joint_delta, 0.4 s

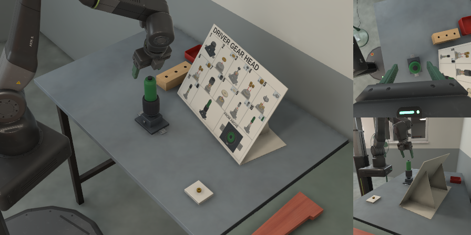R joints 37 31 85 26 72 66, 439 -240 1016, 17 39 -90, 92 -39 0, 78. Torso joints 470. Base. Camera -607 -1080 2022, 61 42 -67, 57 -82 0

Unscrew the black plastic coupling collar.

R542461602651309681500 B500500500
